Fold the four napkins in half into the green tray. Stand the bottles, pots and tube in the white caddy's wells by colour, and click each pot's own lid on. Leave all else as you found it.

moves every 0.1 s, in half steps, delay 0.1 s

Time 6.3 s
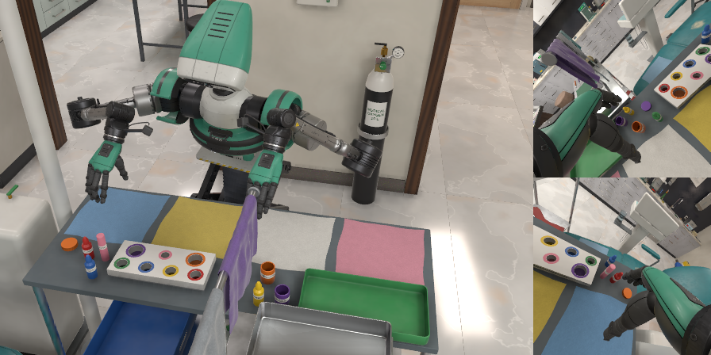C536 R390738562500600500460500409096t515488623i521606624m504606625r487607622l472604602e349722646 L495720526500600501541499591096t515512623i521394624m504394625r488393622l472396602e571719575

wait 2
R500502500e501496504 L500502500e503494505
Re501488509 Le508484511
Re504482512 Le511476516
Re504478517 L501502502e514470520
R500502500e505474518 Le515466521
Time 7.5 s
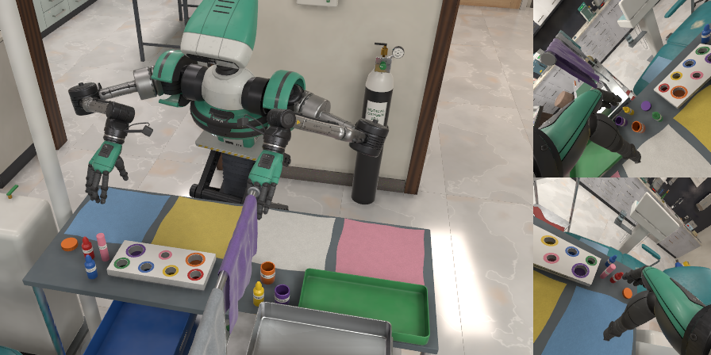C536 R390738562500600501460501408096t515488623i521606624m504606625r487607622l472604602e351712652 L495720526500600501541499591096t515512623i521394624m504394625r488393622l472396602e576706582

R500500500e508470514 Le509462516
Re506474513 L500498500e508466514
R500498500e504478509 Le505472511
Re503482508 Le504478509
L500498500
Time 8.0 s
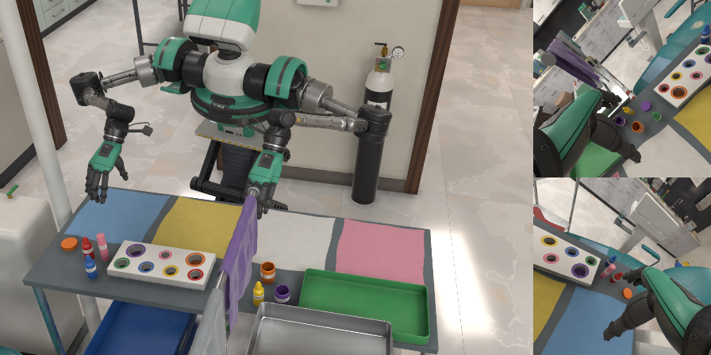C536 R390738562500600501460501409096t515488623i521606624m504606625r487607622l472604602e353704655 L495720526500600501541499591096t515512623i521394624m504394625r488393622l472396602e578697586

R500496500e502490503 Le502488503
hold
hold
hold
hold
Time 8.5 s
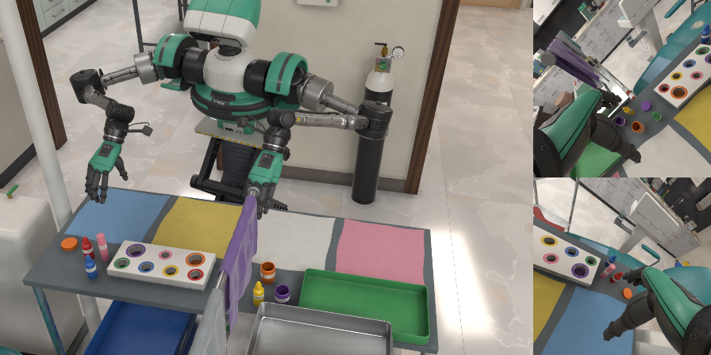C536 R390738562500600501460501409096t515488623i521606624m504606625r487607622l472604602e353702656 L495720526500600501541499591096t515512623i521394624m504394625r488393622l472396602e578694587

R500498500
B500500503
B499499515
B497497533
B496496549
B496495556
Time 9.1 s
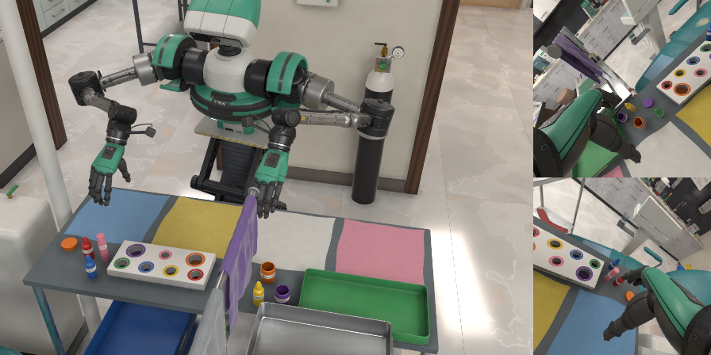C536 R394738559500600501464501407096t515488623i521606624m504606625r487607622l472604602e353702651 L501720528500600501536499593096t515512623i521394624m504394625r488393622l472396602e582694593

B497496554
B497496544
B498498526
hold
hold
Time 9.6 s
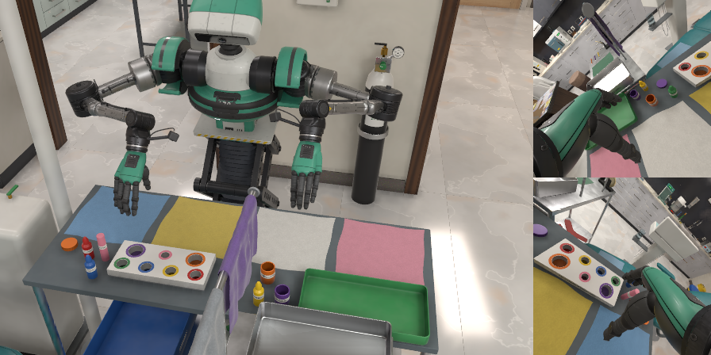C536 R412738549500600501480501402096t515488623i521606624m504606625r487607622l472604602e356702633 L523720536499600501521499598096t515512623i521394624m504394625r488393622l472396602e591694613

hold
R505502507t500502501i500498501m500497500r500497500l500498501 L486504508t500498501i500502501m500502500r500502500l500501501
R509506516500498500500t500508502i500496501m500498500r500494500l500496502 L469508515500502500500t500493502i500504501r500505500l500504502
R513508522499496498500t500501500i500499500m500498500r500498500l500499500 L456512521500504500500t500499500i500501500m500502500r500502500l500501501
R514510524499494498500t500504500i500495500m500495500r500495500l500497502 L450516526500504503500t500495500i500505500m500505500r500505500l500501501
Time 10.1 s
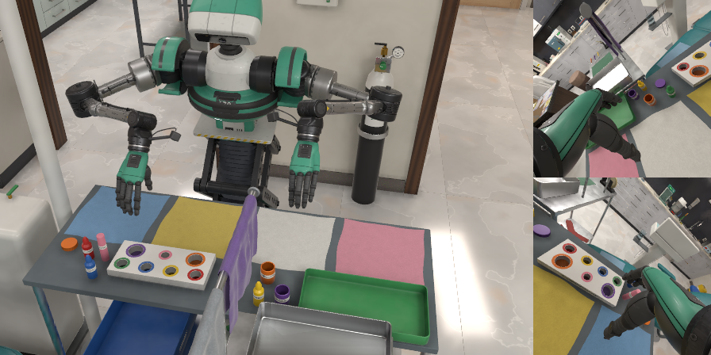C536 R413738551500600500480500402096t515491624i521603625m504604625r488603622l472602604e356702634 L520721538499600501521499598096t515509624i521397625m504395625r488396622l472398603e590695612

R516512526500494497500t500505500i500494500r500495500l500496503 L448520527t500496500i500505500m500505500r500505500
R518516526500496497500t500507500i500494500m500493500r500493500l500494503 L443524527501504502500t500494500i500506500m500505500r500505500l500503502
R520518528500496497500t500506500i500494500m500495500r500495500l501494503 L442528529t500495500i500505500m500505500r500505500l500504502
R518520529499494498500t500506500i500494500m500493500r500495500l500498501 L440534530500504500500t500495500i500506500m500505500r500505500l500506503
R518522529t500506500i500494500r500495500l500495502 L439538531498504501500t500495500i500505500m500505500r500505500l500503501
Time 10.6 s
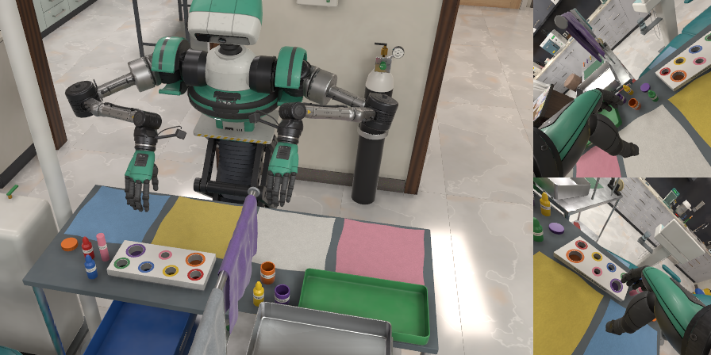C536 R417742557502600500485500401081t515500624i521595625m504596625r488595622l472595607e355704637 L506726545498600501524499597083t515502624i521405625m504402625r488403622l472401605e586699606

R516526530499496498500t500506500i500494500m500495500r500495500l500498501 L439542531500504503500t500494500i500506500m500505500r500505500l500504502
R515526529t500505500i500495500m500495500r500495500l500497501 L443546530501504502500t500495500m500505500r500505500l500505502
R514530527t500504500i500496500m500495500r500495500l500495501 L446548531t500495500i500505500m500505500r500505500l500505502
R513532522m500495500 L451552527500502500500m500505500r500505500l500505501e473526480
R510534522t500506500i500496500m500499500r500497500l500497500 L454554525498504501500t500496500i500503500m500505500r500505500l500504500
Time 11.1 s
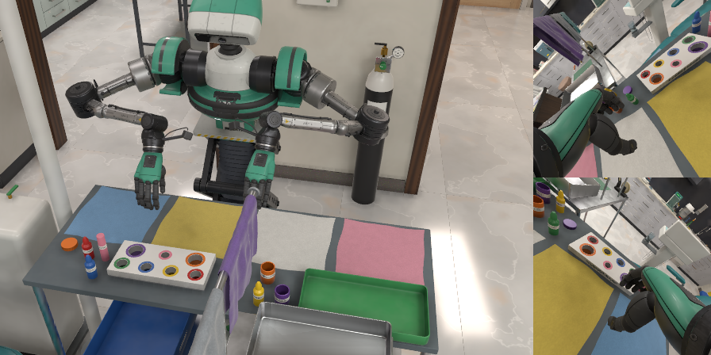C536 R421749565503600499488499401064t515508624i521586625m504588625r488587622l472590609e353707641 L490738553497600501527500596067t515494624i521413625m504410625r488411622l472410609e579707599

R509534520t500501500i500499500m500498500 L457554523t500497500i500502500m500501500r500503500
R509536520t500504500i500498500l500499500 L462554522501502502500t500488500i500507500m500502500r500502500l500501500
R508536519t500499500i500501500m500497500 L469554519t500499500i500501500m500501500
R508536514i500500501r500499500e499506506 L474552516m500503500
R506536513 L479552515
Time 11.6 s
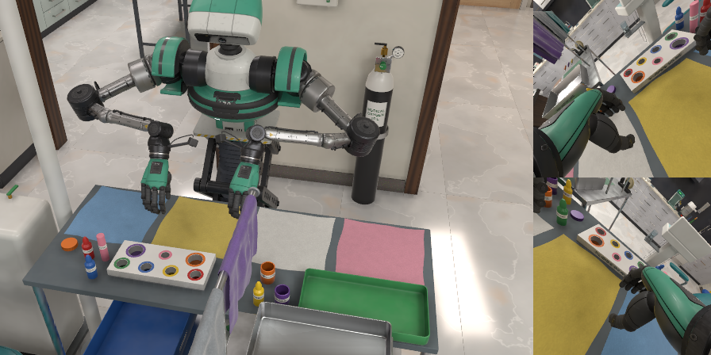C536 R424758570503600499488500401057t515512624i521583625m504584625r488584622l472586609e354711643 L479752558497600502529499596053t515485624i521420625m504415625r488416622l472414609e572715596

R505534511i500499500 L482550513
R504532509 L485548510
R503530508 L490544510
R502526506 L493540507
R502520503 L495534506
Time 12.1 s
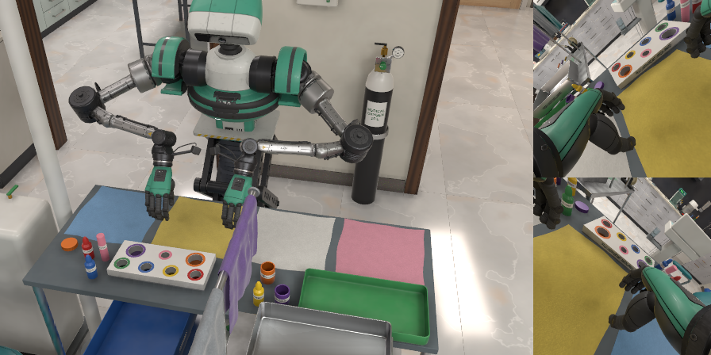C536 R425767573503600499488500401057t515511624i521582625m504583625r488584622l472586609e354713644 L475765561497600501529500596057t515489624i521417625m504417625r488417622l472414609e569722597

R501512502 L497520502
hold
L500500500
hold
L501500502
R500502500 L500504500
R500508500 L500508500
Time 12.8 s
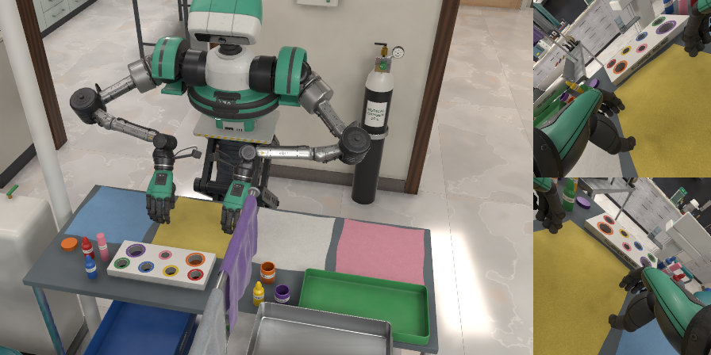C536 R425770573503600499488500401057t515511624i521582625m504583625r488584622l472586609e354714644 L474770562497600501529500596057t515489624i521417625m504417625r488417622l472414609e568724598

R500512500 L500512500
R500514500 L500514500e502498499
R500516500 L500514500
R500516500 L500514500
R500512500 L501514502
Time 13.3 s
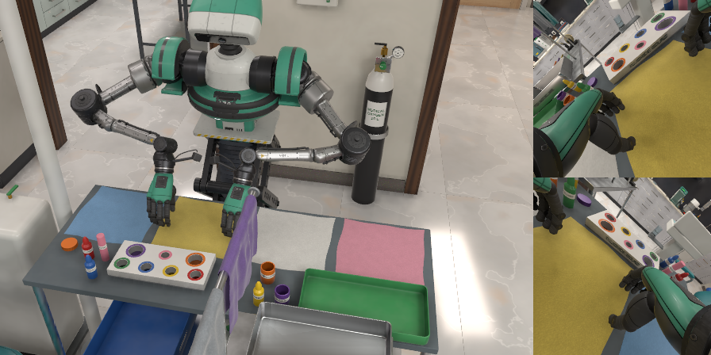C536 R425774573503600499488500401057t515511624i521582625m504583625r488584622l472586609e355716644 L474773562497600501529500596057t515489624i521417625m504417625r488417622l472414609e568724598

R501510502 L501510502
hold
L500502500
hold
hold
R500502500 L500504500498500501500
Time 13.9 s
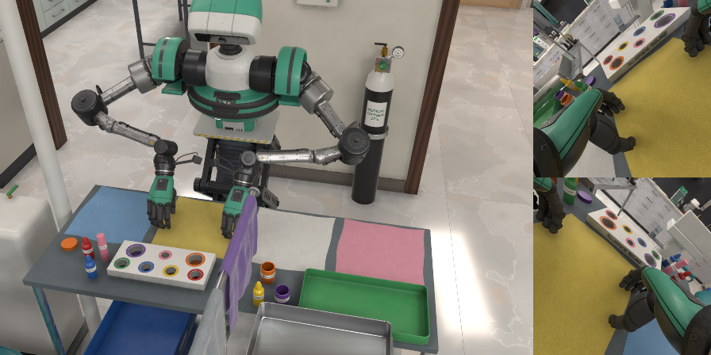C536 R425776573503600499488499401057t515510624i521582625m504583625r488584622l472586609e355716645 L474775562497600501529500596057t515489624i521417625m504417625r488417622l472414609e568725598

R500504500497498500500 L501506502496500501500
hold
L500506500500500500500
hold
Rt500503500i500499500r500495500l500495500 Lt500496500i500503500m500501500r500505500l500505500
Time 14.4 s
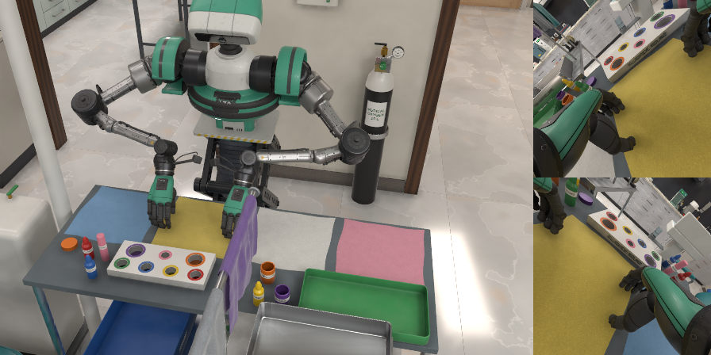C536 R426776573503600498489498401057t515511624i521582625m504583625r488584622l472586609e355716645 L474775562496600499529502596057t515489624i521417625m504417625r488417622l472414609e568725599

Rt501511500i500495500m500497500r500494500l500494500 Lt501486499i500507500m500503500r500506500l500506500
Rt500504500i500499500m500499500r500497500l500497500 Lt501477497i500511499m500505499r500505500l500505500
Rt501513499i500494499m500496499r500497500l500497500 L502506499t502476497i500510499m500506499r500503500l500503500
Rt502523497i500490499m500494499r500497500l500497500 Li500507499m500507499r500505500l500505500
Rt503532493i500485498m500491499r500497500 Lt500496500i500504500m500507500r500507500l500507500
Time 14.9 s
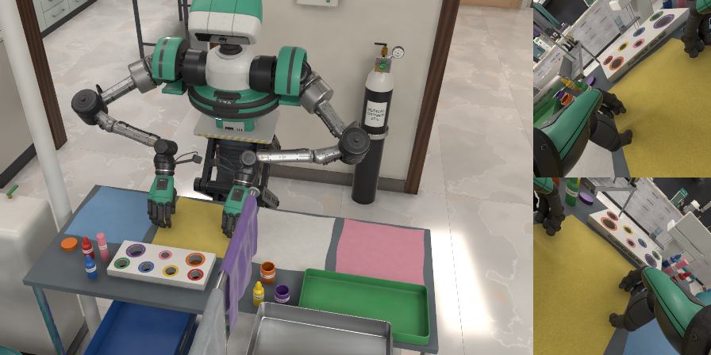C536 R426776574503600498489499401053t515513624i521580625m504581625r488579622l472581609e355716645 L474776563496600500529501596038t515476623i521426625m504421625r488422622l472421609e568725599

R498504497t500498501i500504501m500500501r500502500l500502500 Lt499503501r500507500l500507500
Rt499483503i500509501 Lt499505502i500500501m500506501r500506500l500505500
Rm500505501 Lt499506502i500499501l500503500
Rt499486501 Lt500505501l500502500
Rt499487501m500501500 Lr500502500l500502500
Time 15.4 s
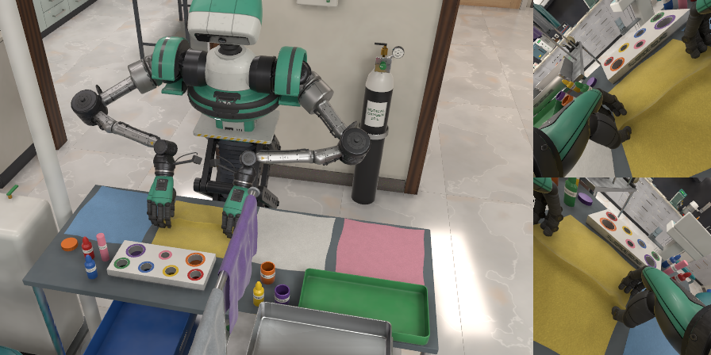C536 R425776573503600498488498401037t516525624i521577625m504577625r488578622l472580609e355716645 L474776562496600499529502596027t516470623i521431625m505425625r488432622l472430609e569725599

R500500500t499487500 L500500500500500500500l500502500
Rt499487500m500499500
Rt499489500
hold
Rt500497501 Lm500502500
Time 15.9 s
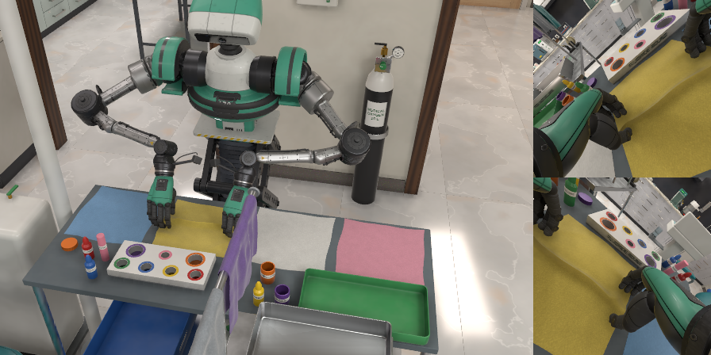C536 R425776573503600498488498401051t515512624i521578625m504579625r488579622l472580609e355716645 L474776562496600498529503596028t516472623i521431625m504428625r488434622l472432609e569725599

Rt500499501
Rt501501500 Lr500501500
Rt501500500i500502500m500502500r500502500l500502500 Lt499502501
R499498498t501500500 Lr500499500l500499500
R499496496497500500500t501501500 L500502500502500499500t500503501i500499500r500496500l500497500
R498498494t500502500 Lt500504501m499500500r500495500l500495500
R499500496t500503500 Lr500496500
R499502496 L501504502t500505501m500499500
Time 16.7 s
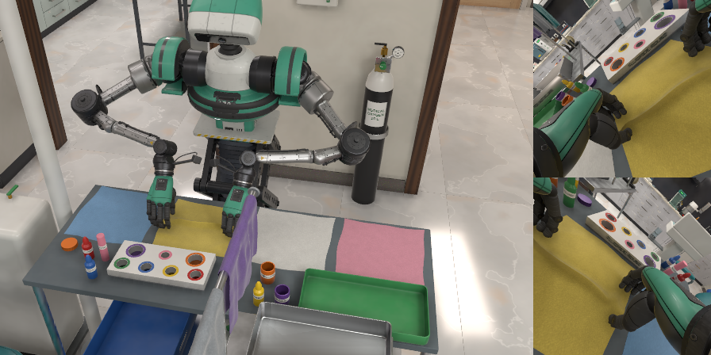C536 R425775572504600497488498401054t515511625i521580625m504580625r488580622l472582609e355716645 L474775562496600499529502596028t515473624i521430625m504430625r488431622l472429609e568725599

R500506497 Lt500506501
Rt500502500
Rt500503500 Lt500507501
Lt500508501
Rt500505500i500496500m500496500r500496500l500496500
Rt500511500i500495500m500495500r500495500l500495500 Lt500509501
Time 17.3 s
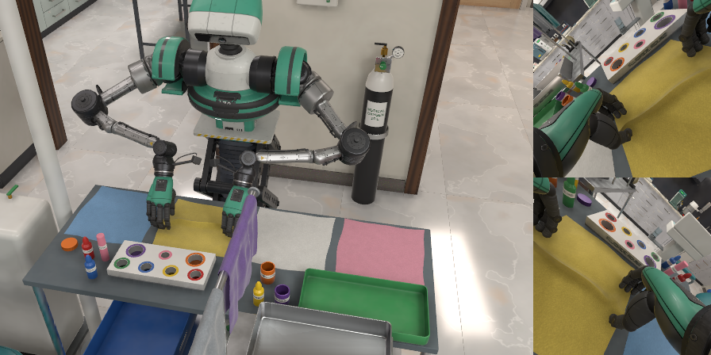C536 R425775572504600497488498401054t515511624i521580625m504580625r488580622l472582609e355716645 L474775562496600499529502596029t515473624i521430625m504429625r488429622l472427609e568725599

Rt500512500i500495500m500495500r500495500l500495500
Rt501500500i500495500m500495500r500495500l500495500 Lt499509501
Ri500495500m500495500r500495500l500496500
Rt501511499m500499500r500495500l500496500
Rt500502500i500499500m500499500r500499500l500499500
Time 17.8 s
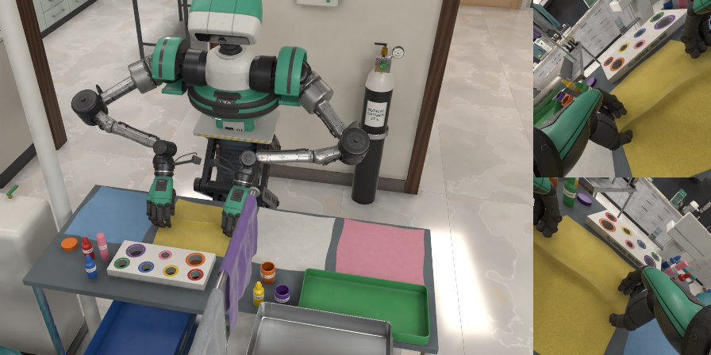C536 R425775572504600498488498401045t515512625i521572625m504572625r488573622l472574609e355716645 L474775562496600499529502596032t515476624i521430625m504429625r488429622l472427609e568725598

Rt501505500i500498500m500499500r500499500l500499500
Rt502523496i500489497m500494498r500495500l500495500 Lt500507501
Rt500506500i501500500m500499500r500501500l501500500
Rt501514498i500496499m500497499r500498500l501498500
Rt500500501i500504501m500502501r500501500l500501500
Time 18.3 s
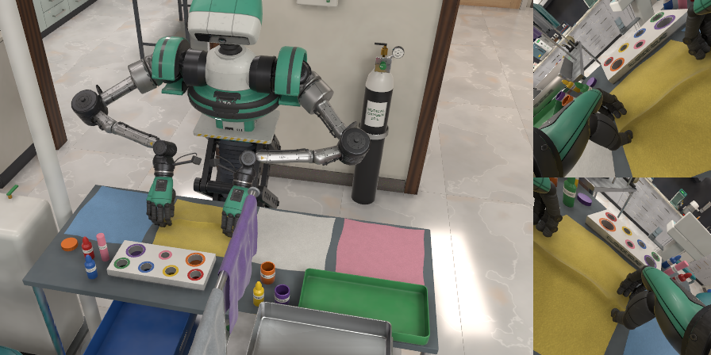C536 R425776572504600498488498401030t515521624i521564624m504568624r488568622l472570609e355717645 L474775562496600499529502596033t515477624i521430625m504429625r488429622l472427609e568725598

Rt501512498i500496499m500498500r500496500l500496500 Lt500498500i500504500m500505500r500504500l500505500
Rt500501500i500503501m500501501r500499500l500499500 Lt500496500r500505500
Ri500498501m500496500r500495500l500495500 Lt500496500i500505500m500505500r500505500l500505500
R499504498r500495500l500495500 Lt500496500i500505500m500505500r500505500l500506500
Ri500496500m500496500r500495500l500495500 Lt500495500i500505500m500505500r500505500l500506500
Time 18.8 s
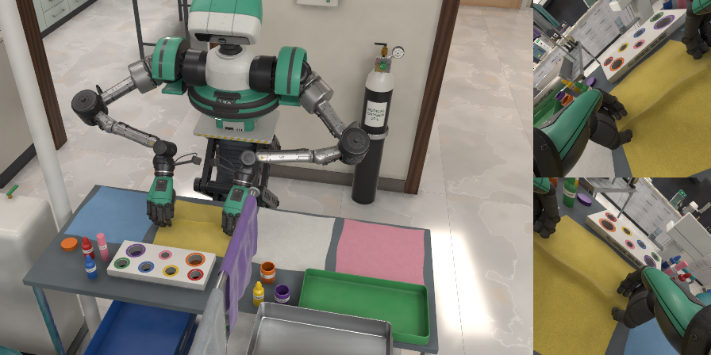C536 R425776572504600497488498401028t515524624i521567625m504567625r488566622l472568609e355717645 L474775562496600499529502596026t515475624i521434625m504434625r488434622l472432610e568725599

Ri500495500m500496501r500495500l500495500 Lt500495500i500505500m500505500r500505500l501506500
Ri500495500m500496500r500495500l500495500 Lt500494500i500505500m500505500r500505500l501506500
Ri500495500m500495500r500495500l500494500 Lt501493500i500505500m500505500r500505500l500506500
Ri500495500m500494500r500494500l500494500 Lt501497499i500505500m500505500r500505500l500506500
Ri500495500m500495500r500494500l500494500 Li500505500m500505500r500505500l500506500
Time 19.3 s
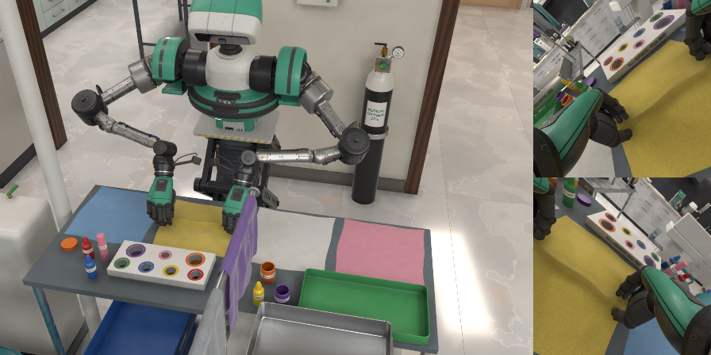C536 R425776572504600497488497401022t515523624i521559625m504561625r488557622l472559609e355717645 L474775562496600500529501596017t514474625i521442625m504442626r488442622l473442610e568725598

Ri500495500m500494500r500494500l500494500 Li500506500m500505500r500505500l500506500
Ri500494500m500499500r500494500l500494500 Li500506500m500506500r500505500l500505499
Ri500494499m500500499 Li500506499m500506500r500505500
Ri500493498 Lt500493499m500502499r500505500
Rt501518497i499491497m500494498l501500500 Lt502476493i499512495m500506496
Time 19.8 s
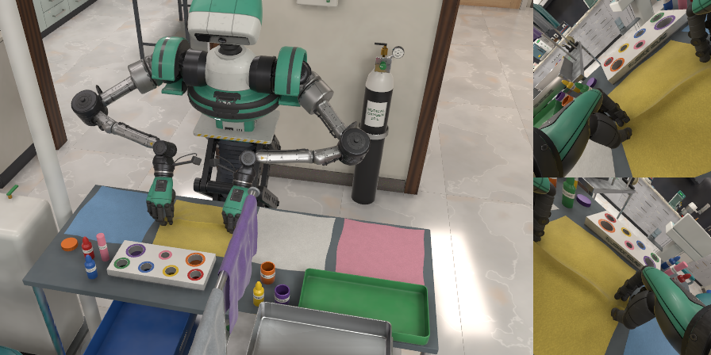C536 R425775571503600496489497401018t515522624i521553626m504558626r488549622l472550610e355717645 L474775562496600499529502596008t515472624i521449626m504448626r488449622l472451609e568725598

Rt503534489i498485493m500489496 Lt504462483i498519490m501511494
Rt505545479i497480488m501486494 Lt506458477i497523487m501512494
Rt506538480i497478487m501489495 Li497524487m501513494
Rm500490496 Li497525486m500513493
Ri496477487l500499500 Lt505458476m501514493
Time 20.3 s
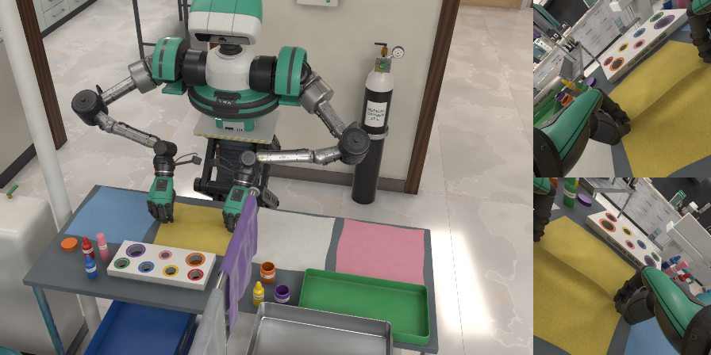C536 R426776572504600497489497401000t514538621i521547624m505549622r488548622l473549610e355717645 L474775562496600499529502596000t516464624i521451625m504452625r488453622l472451609e568725599

Rt506530482m501488495
Rt507531482m503488495
Rm503487495
Rm502485493
Rt507530482
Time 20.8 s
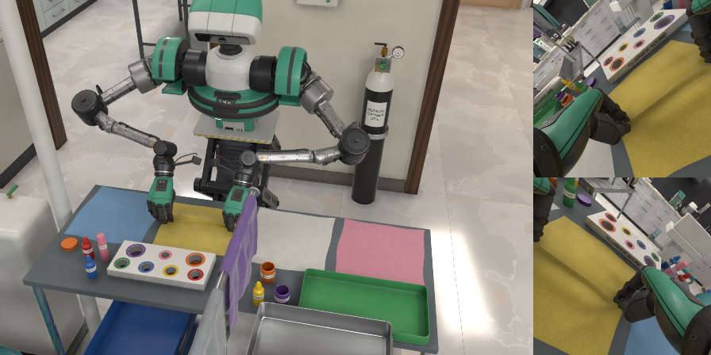C536 R425776572504600497488497401000t514544620i521545624m505550625r488547622l473549610e355717645 L474775562496600499529502596000t516464624i521451625m505454625r488453622l472451609e568725599

Rm501485492
Rt508530482m502484492
R496504501 L502502499
R497500500 L502498499
R498496501 L500492497
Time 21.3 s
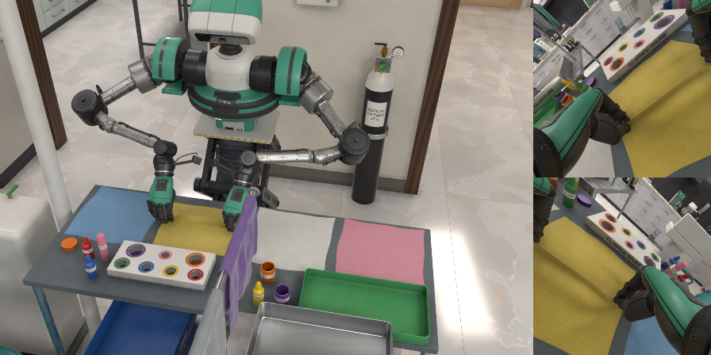C536 R425775572504600497489497401000t513545620i521544623m504550626r488547622l473549610e355717645 L474775562496600499529502596000t516464624i521451625m505454625r488453622l472451609e568725599

R498490501 L500486497
R498484501t508530482m501483490 L502484499
R500484500 L501486502
R500488500 L500490500
L500494500
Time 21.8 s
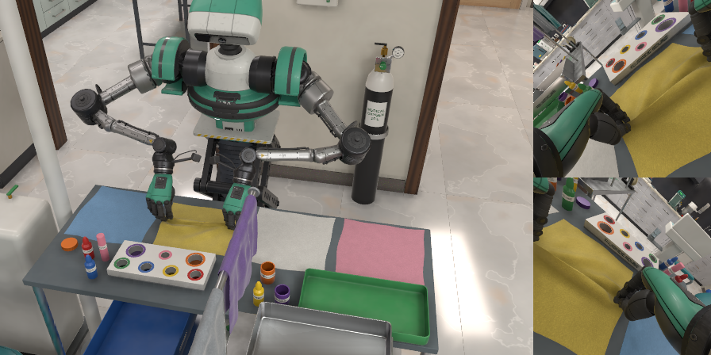C536 R425773572504600497488497401000t513546620i521544623m504551627r488547622l473549610e355716645 L474773562496600499529502596000t516464624i521451625m505454625r488453622l472451609e569724598

hold
hold
hold
hold
R500506500503500500500 L500506500503500500500
